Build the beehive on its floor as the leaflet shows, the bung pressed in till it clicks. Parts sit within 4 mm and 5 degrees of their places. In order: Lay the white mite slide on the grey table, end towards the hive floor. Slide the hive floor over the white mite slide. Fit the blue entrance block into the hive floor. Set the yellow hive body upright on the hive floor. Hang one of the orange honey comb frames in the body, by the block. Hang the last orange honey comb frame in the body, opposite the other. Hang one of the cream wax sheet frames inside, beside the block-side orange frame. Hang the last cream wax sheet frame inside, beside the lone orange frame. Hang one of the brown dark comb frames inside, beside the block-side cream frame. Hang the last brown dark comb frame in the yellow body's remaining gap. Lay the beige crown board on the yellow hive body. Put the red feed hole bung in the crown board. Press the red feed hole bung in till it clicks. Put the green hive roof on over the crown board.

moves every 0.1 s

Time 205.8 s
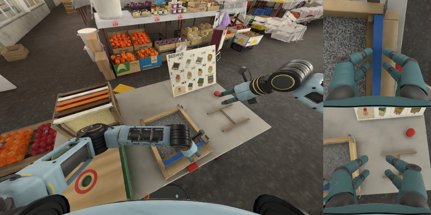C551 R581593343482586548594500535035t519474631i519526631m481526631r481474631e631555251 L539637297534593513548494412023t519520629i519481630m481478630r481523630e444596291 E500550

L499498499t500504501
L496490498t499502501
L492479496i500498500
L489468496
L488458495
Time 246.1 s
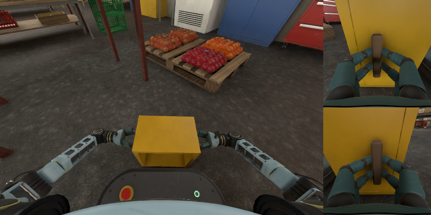C551 R549649314400507502502500600012t519485629i519514630m481514630r481486630e612604250 L471649315600508499499500400013t518514630i519485630m481485630r481514630e403606252 E500550

R500485500e499485502 L500485500e501485501
R500480500e499482501 L500480500e501482501
R500476500e499478501 L500475500e500477500
R500471500e501474500 L500471500e499474500
R500467500e502471500 L500467500e498472500
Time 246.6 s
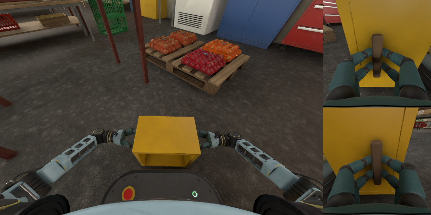C551 R549649314400507502502499600012t518485629i519514630m481514630r481486630e612603250 L471649315600508499499501400013t518514630i519486630m481485630r481514630e403605252 E500550

R500464500e503469499 L500464500e497470499
R500465500e502470499 L500465500e498470500
R500467500e501470500 L500467499e499470500
R500469500e500471501 L500470499e500471501
R500470500e500471501 L500471499e501472501
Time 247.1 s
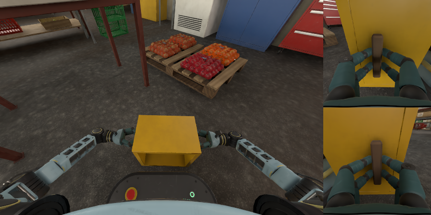C551 R549647314400507502502499600012t518485629i519514630m481514630r481486630e613602249 L471647315600508499499501400013t518514630i519486630m481485630r481514630e402605251 E500550

R500470499e500472501 L500471500e501472501
R500470499e500472501 L500470500499501500500e500472501
R500471499e499473501 L500471500e500472501
R500470500e500473501 L500470500e500472501
R500471500e499473501 L500471499e500472500
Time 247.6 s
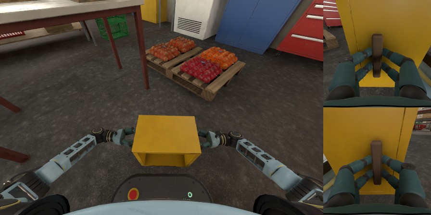C551 R549647314400507502502499600012t518485629i519514630m481514630r481486630e613603249 L471647315600508498498501400013t518514630i519486630m481485630r481514630e402606251 E500550

R500471500m500452455e499473501 L500471499e500472500
R500472500e499473501 L500472499e501472501
R500470500e500472501 L500470500e500472501
R500470499e500472501 L500470500e500472501
R500470499e500472501 L500470500e500472501
